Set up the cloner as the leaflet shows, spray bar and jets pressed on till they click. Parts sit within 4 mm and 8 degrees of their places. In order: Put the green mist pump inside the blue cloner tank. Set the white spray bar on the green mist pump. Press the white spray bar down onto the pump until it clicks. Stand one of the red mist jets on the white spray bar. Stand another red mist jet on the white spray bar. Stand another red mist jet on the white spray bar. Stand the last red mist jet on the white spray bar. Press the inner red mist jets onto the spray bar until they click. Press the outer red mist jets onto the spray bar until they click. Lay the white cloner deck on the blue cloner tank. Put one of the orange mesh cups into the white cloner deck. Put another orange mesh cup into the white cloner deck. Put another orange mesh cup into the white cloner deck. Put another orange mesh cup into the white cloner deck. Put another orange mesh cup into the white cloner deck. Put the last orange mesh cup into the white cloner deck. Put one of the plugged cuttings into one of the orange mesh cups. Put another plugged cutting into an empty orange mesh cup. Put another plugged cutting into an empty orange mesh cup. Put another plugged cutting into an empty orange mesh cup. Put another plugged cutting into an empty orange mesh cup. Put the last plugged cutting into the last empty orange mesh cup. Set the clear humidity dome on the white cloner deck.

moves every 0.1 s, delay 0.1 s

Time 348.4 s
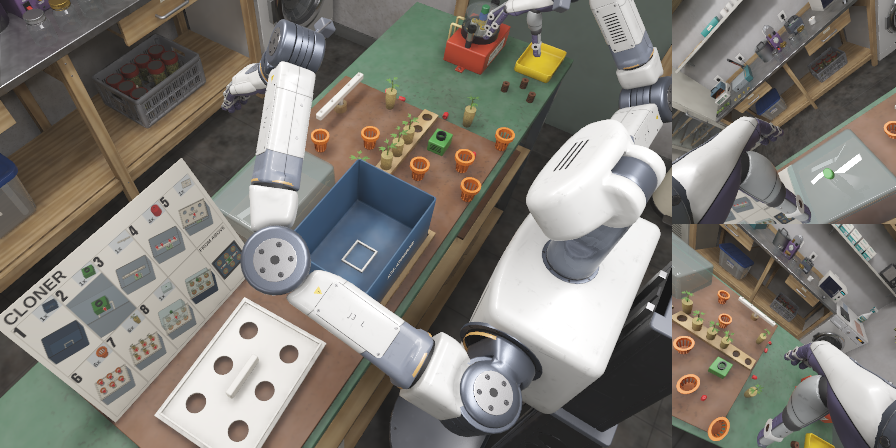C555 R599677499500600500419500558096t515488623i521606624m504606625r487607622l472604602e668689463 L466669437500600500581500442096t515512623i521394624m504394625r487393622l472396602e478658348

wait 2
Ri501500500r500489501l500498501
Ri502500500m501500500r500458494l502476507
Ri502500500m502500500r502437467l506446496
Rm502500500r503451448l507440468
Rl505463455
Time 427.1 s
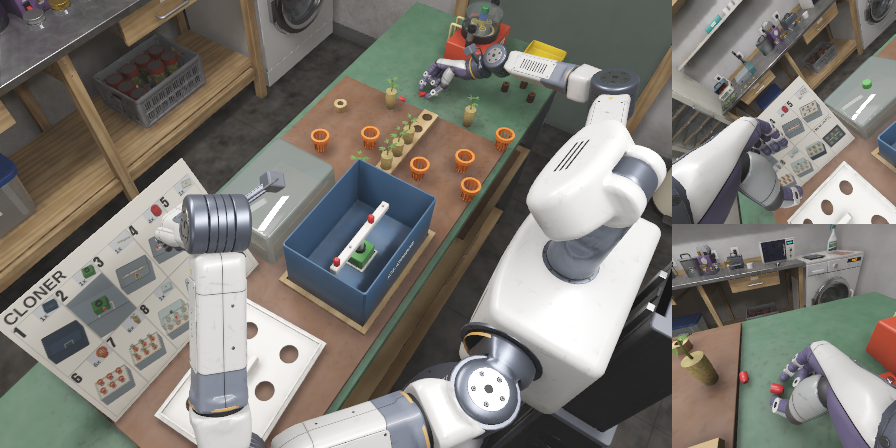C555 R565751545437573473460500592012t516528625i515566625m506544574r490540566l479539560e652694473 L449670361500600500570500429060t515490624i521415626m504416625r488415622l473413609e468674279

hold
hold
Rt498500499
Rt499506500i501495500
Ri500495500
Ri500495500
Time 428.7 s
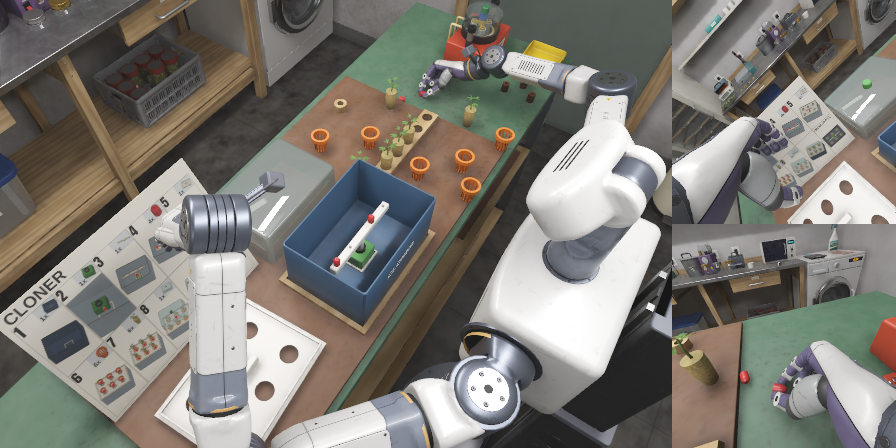C555 R565749546438573473460500592002t515535625i516558625m506544570r490540562l479539556e653693473 L449670361500600500570500429060t515490624i521415626m504416625r488415622l473413609e468674279

R506486502t501505498i501496499m500500497r500500497l500500498
Rm500500497r500501498l500501499
Rt501505499m500500499
Ri500496499r499501501
R500497501500499500500
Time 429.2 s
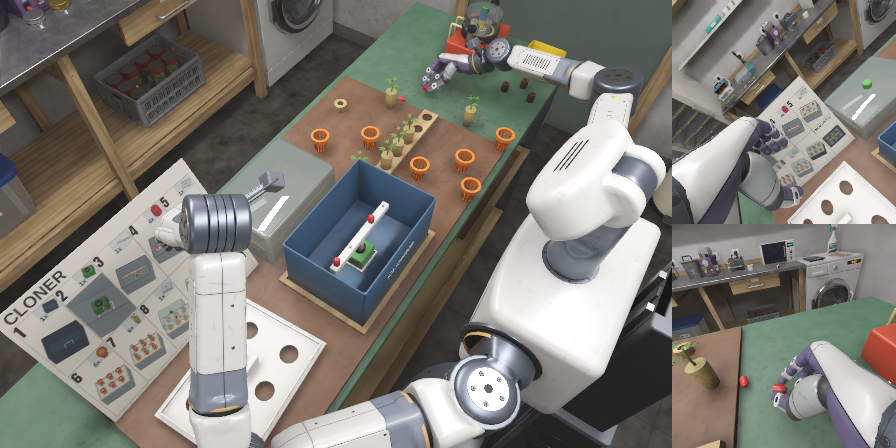C555 R567746546438573473460500592002t516534624i516559626m506544567r490541559l479540554e654691473 L449670361500600500570500429060t515490624i521415626m504416625r488415622l473413609e468674279

R501477501502497501500
R502455501505495501500
R502441499507494501500
R500440495508492500500
R495445487511490501500
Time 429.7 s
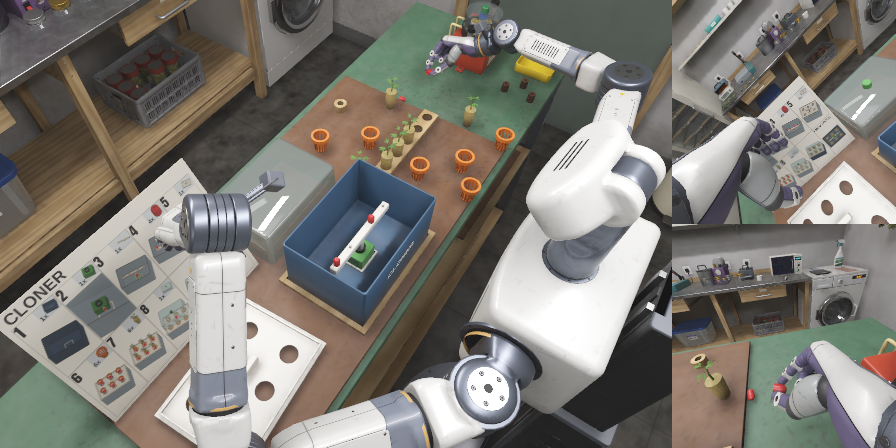C555 R567726546439575474453492588002t516535625i516559626m506544567r490541560l479540554e657686471 L449670361500600500570500429060t515490624i521415626m504416625r488415622l473413609e468674279

R491454478513488501500
R487466468515486501500
R485477462515485501500
R483487457515485502500e515490491
R483493456515485502500
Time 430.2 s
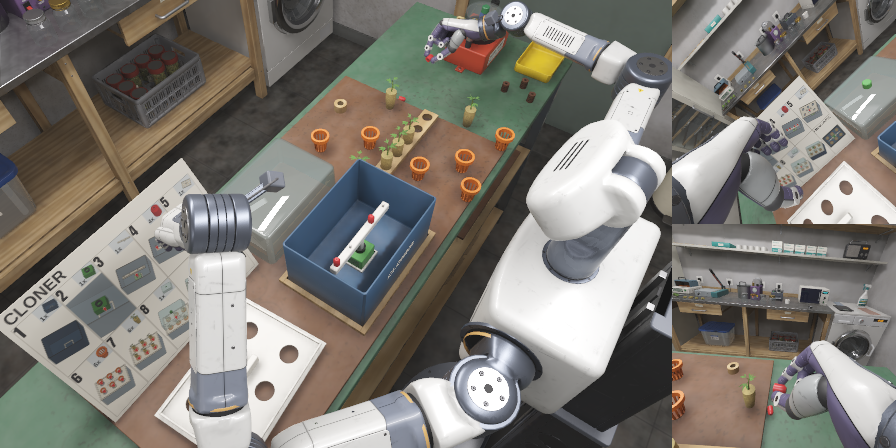C555 R562711533443580479437474573002t516535625i516559626m506544567r490541560l479540554e662680468 L449670361500600500570500429060t515490624i521415626m504416625r488415622l473413609e468674279

R482494456515485502500
R483496455515485501500
R482496454515485501500
R482497455515486502500
R482496454515485502500
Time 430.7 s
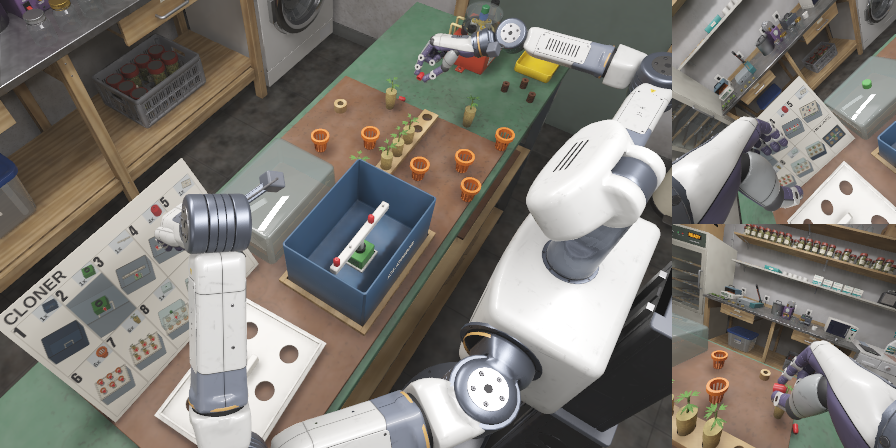C555 R553709509446583487421456543002t516535625i516559626m506544567r490541560l479540554e668676464 L449670361500600500570500429060t515490624i521415626m504416625r488415622l473413609e468674279

R483497454515485501500
R483496454515485501500
R483496456515486501500
R482496455515485502500
R481497456515485502500
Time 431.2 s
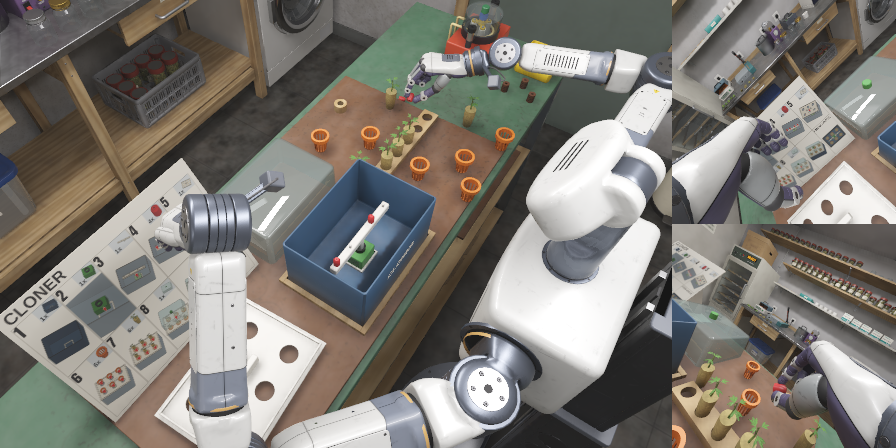C555 R545707488447585496416447510002t516535625i516559626m506544567r490541560l479540554e668676463 L449670361500600500570500429060t515490624i521415626m504416625r488415622l473413609e468674279

R481497456515485501500
R481497457515486501500
R480496457515486501500
R479497457515485502500
R479497459515485501500
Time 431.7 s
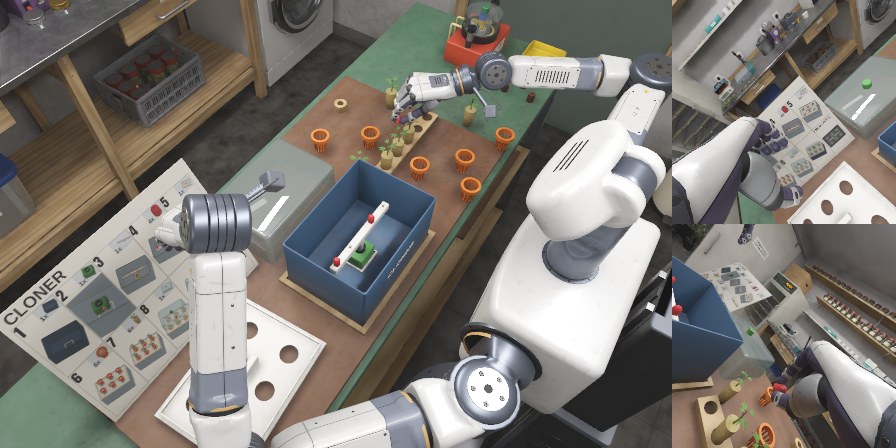C555 R536705469445584504418447479002t516535625i516559626m506544567r490541560l479540554e664679467 L449670361500600500570500429060t515490624i521415626m504416625r488415622l473413609e468674279

R478497460515485501500
R478496460515486501500
R478497460514486501500
R479497458515485502500
R480497457515485502500e459516515
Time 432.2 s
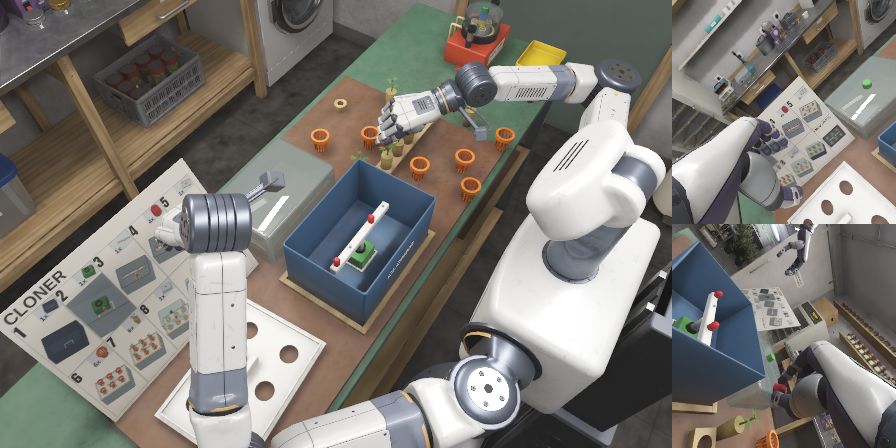C555 R524704448442580512429456445002t516535625i516559626m506544567r490541560l479540554e646691476 L449670361500600500570500429060t515490624i521415626m504416625r488415622l473413609e468674279

R482497456515485501500
R483497455515485501500
R485497453515485501500
R486498452515486501500
R488497452515486501500
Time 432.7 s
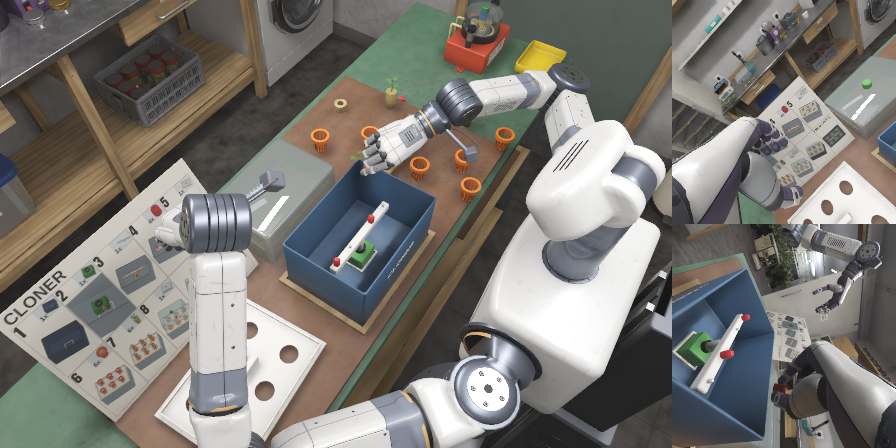C555 R516702426437576517447473420002t516535625i516559626m506544567r490541560l479540554e622697482 L449670361500600500570500429060t515490624i521415626m504416625r488415622l473413609e468674279

R488497450515485501500
R489498449516485502500
R489502450515486502500
R491514455513487501500
R492529463511490501500
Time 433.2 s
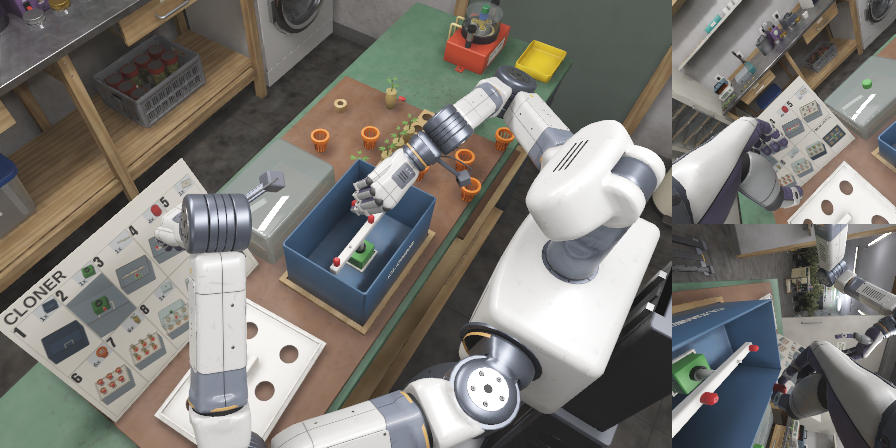C555 R510703402431570520468495405002t516535625i516559626m506544567r490541560l479540554e593697480 L449670361500600500570500429060t515490624i521415626m504416625r488415622l473413609e468674279

R496542478506494500500
R499546491502497500500
R501532500
R501515501
hold
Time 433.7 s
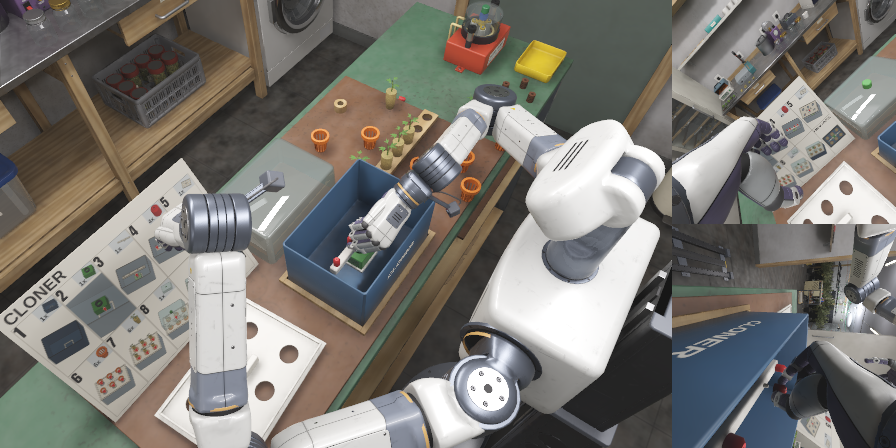C555 R509719397430568519473500404002t516535625i516559626m506544567r490541560l479540554e590706477 L449670361500600500570500429060t515490624i521415626m504416625r488415622l473413609e468674279

hold
hold
R500502500
R500504500
R500506499
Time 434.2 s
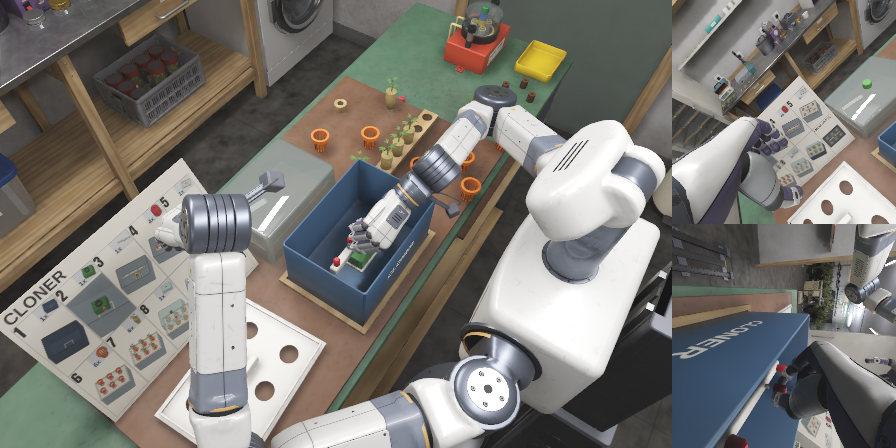C555 R509720397430568519473500404002t516535625i516559626m506544567r490541560l479540554e590706477 L449670361500600500570500429060t515490624i521415626m504416625r488415622l473413609e468674279

R500507499
R500507500
R500507500
hold
R500502500
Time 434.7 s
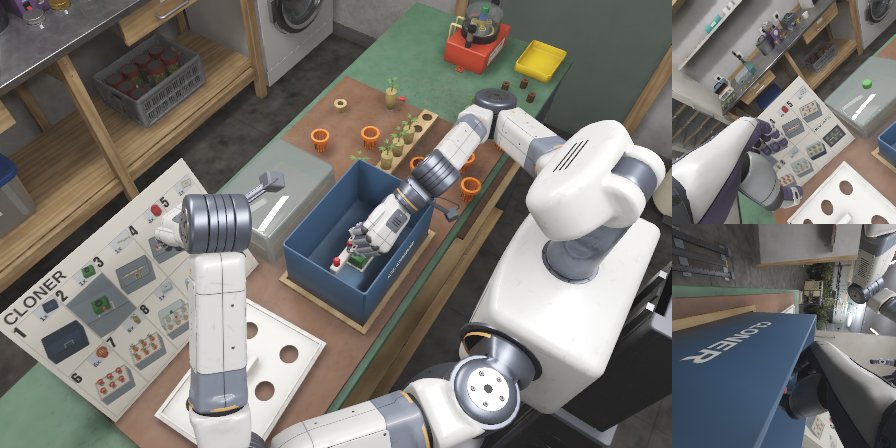C555 R509723396430568519473500404002t516535625i516559626m506544567r490541560l479540554e591708476 L449670361500600500570500429060t515490624i521415626m504416625r488415622l473413609e468674279

hold
hold
Rt501502499i500498499
Rt501500500i500499500
Rt500498500i500502500
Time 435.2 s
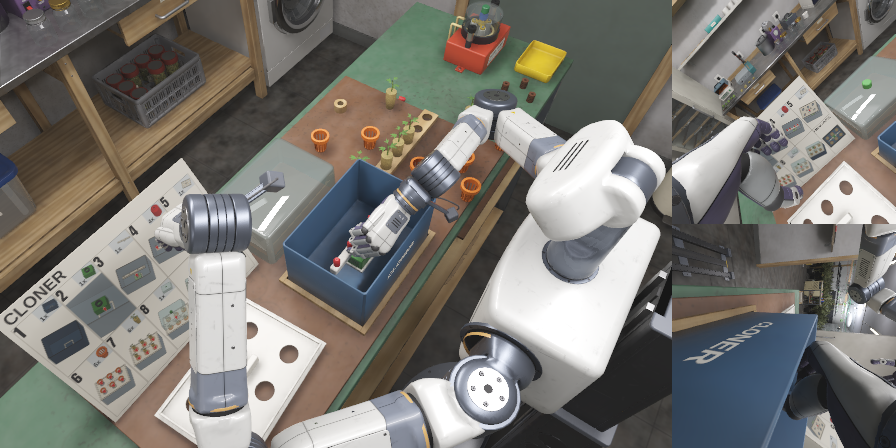C555 R509723396430568519473500404003t516534625i516560626m506544567r490541560l479540554e591708476 L449670361500600500570500429060t515490624i521415626m504416625r488415622l473413609e468674279

Rt500496500i500504500
Rt499491500i499509500m500500502r500500502l500500501
Rt499493500l500500503
Ri499504500m500500502r500500503
Rm500500502
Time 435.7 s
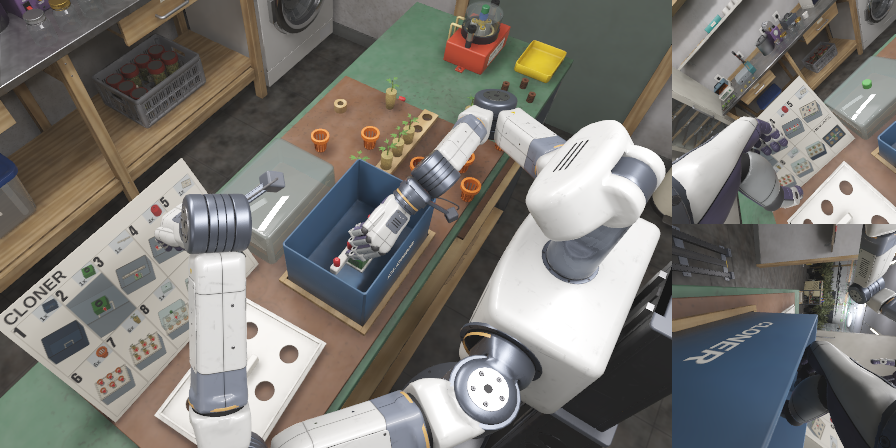C555 R509723396430568519473500404016t515526625i515568626m506544569r490541563l478540557e591709476 L449670361500600500570500429060t515490624i521415626m504416625r488415622l473413609e468674279

Rm500500502r500500502l500500502
Rm500500502r500500502
R500489500m500500502
R500470500m500500502
R501454505499502500500m500500502r500499501l501499501
R503449514497504499500
R507459527493508497500m500500502e521471511
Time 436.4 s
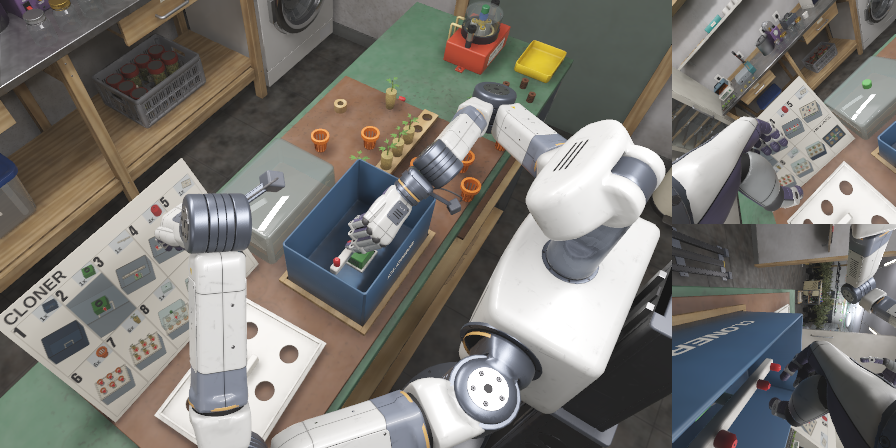C555 R509713397430568519473499404016t515525625i515568626m507544573r490541565l478540559e589703477 L449670361500600500570500429060t515490624i521415626m504416625r488415622l473413609e468674279

R511476541490511496500
R513491551487514495500
R514499555486515494500
R513501554486515494500
R513501553487515494500
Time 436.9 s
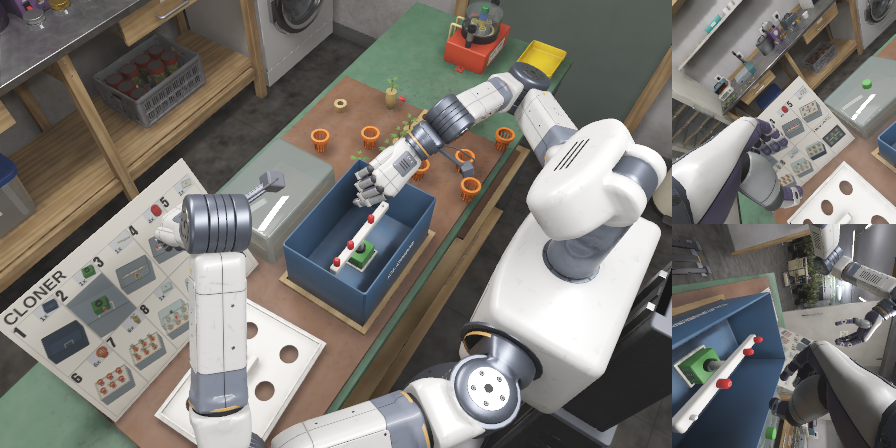C555 R515702419439577519453484413016t515525625i515568626m507544574r490540566l479539559e614695482 L449670361500600500570500429060t515490624i521415626m504416625r488415622l473413609e468674279

R513502554487515494500
R513502554487515495500
R514502554487516495500
R514501554487516494500
R513501554487515494500
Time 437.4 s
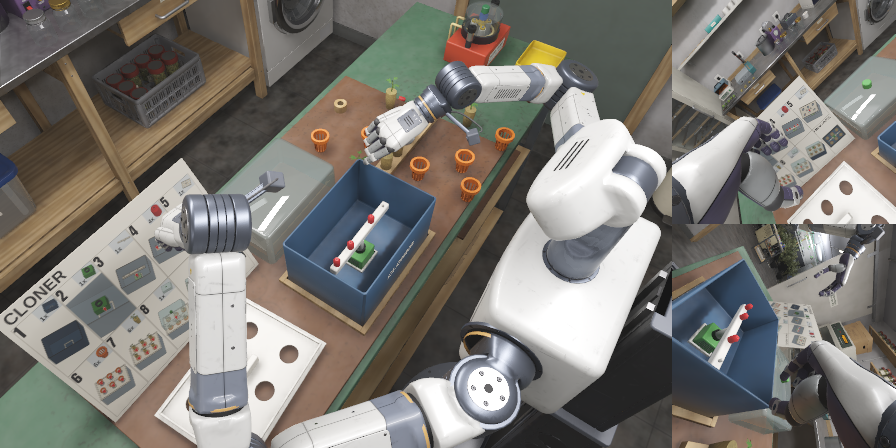C555 R522704445451586515431472433016t515525625i515568626m507544574r490540566l479539559e636692480 L449670361500600500570500429060t515490624i521415626m504416625r488415622l473413609e468674279

R513502554487515494500
R513502554487515495500
R514502555487515495500
R514502554487515494500
R514502554487515494500
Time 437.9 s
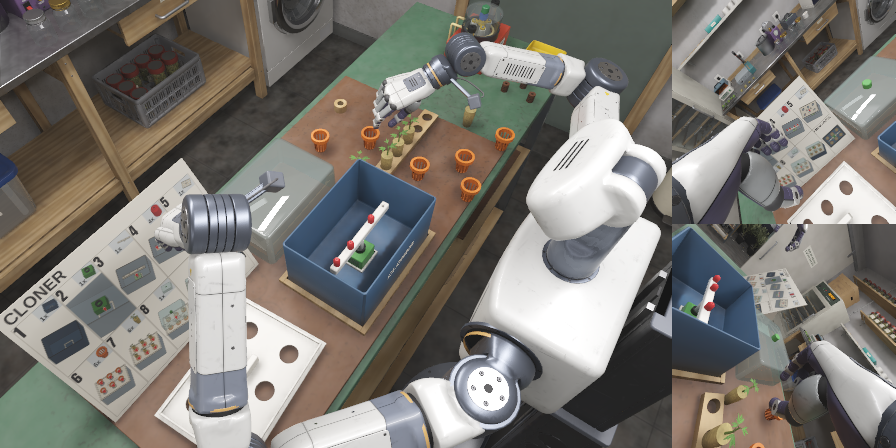C555 R529705471462592505415467460016t515525625i515568626m507544574r490540566l479539559e646689477 L449670361500600500570500429060t515490624i521415626m504416625r488415622l473413609e468674279

R513502554487515494500
R513502554487515494500
R514502555487515494500
R514502555487516495500
R514502555487516495500e491499504
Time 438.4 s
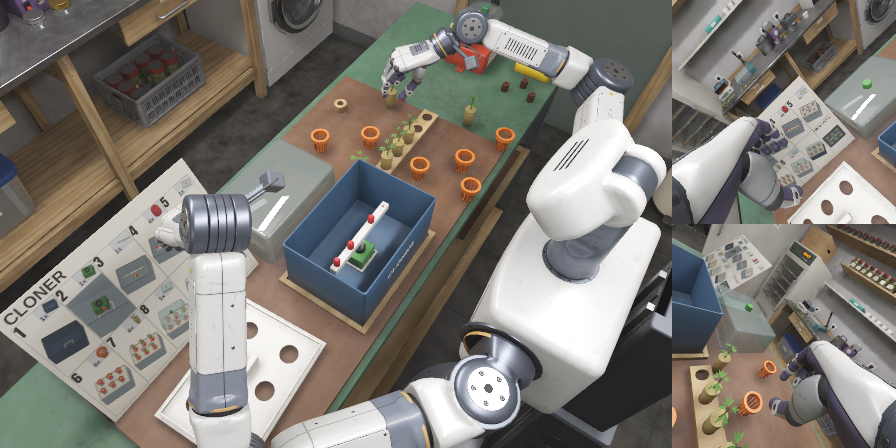C555 R537706497471595492405470490016t515525625i515568626m507544574r490540566l479539559e646689477 L449670361500600500570500429060t515490624i521415626m504416625r488415622l473413609e468674279

R514503554487515494500
R514503555487515494500
R513506553487515494500
R513509552488515494500
R513514550488515494500
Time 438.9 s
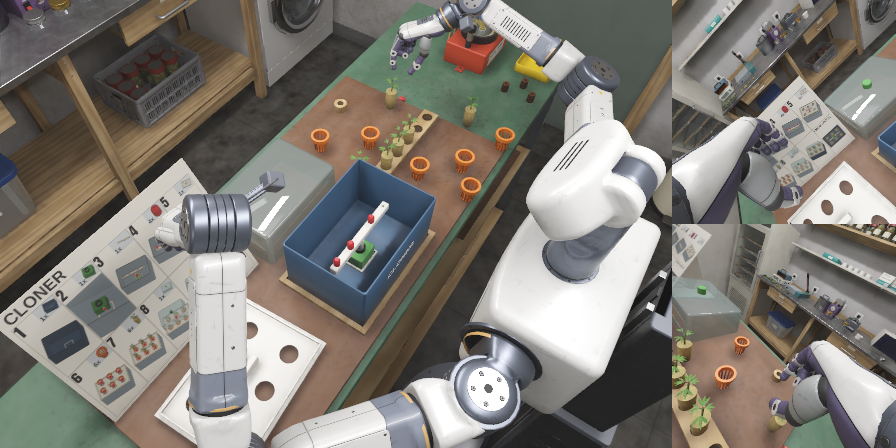C555 R543707520475594478404479518016t515525625i515568626m507544574r490540566l479539559e639690479 L449670361500600500570500429060t515490624i521415626m504416625r488415622l473413609e468674279

R512523547487515494500
R511534541488515495500
R508545530490513495500
R505555516492510496500e491511501
R501560506494507497500
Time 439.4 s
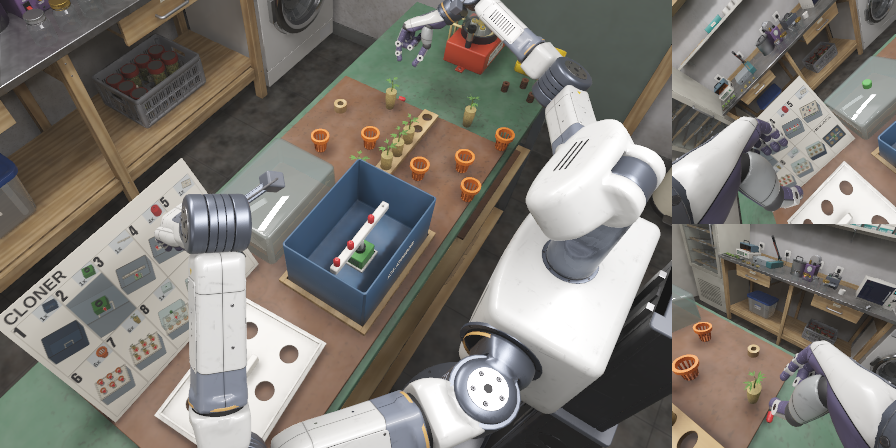C555 R549722541476590463411495545016t515525625i515568626m507544574r490540566l479539559e626694482 L449670361500600500570500429060t515490624i521415626m504416625r488415622l473413609e468674279

R500560501496506498500
R499549499497504498500
R500527499
hold
hold
